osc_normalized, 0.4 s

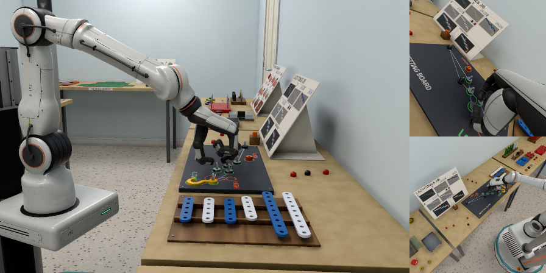R 539 195 28, 5 3 -100, 74 67 6, 8, tips 25 46 154, 25 88 157, 9 61 105, -14 57 94, -31 55 84. Base. Camera 937 -797 372, -40 89 -24, 91 41 1

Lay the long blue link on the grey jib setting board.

[-0.004, 0.004, 0.315, 0.000, 0.000, 0.000, 0.89, 0.000, 0.000, 0.000, 0.000, 0.000, 0.000, 0.000, 0.000, 0.000, 0.000, 0.000, 0.000, 0.000, 0.000, 0.000, 0.000, 0.000, 0.000]
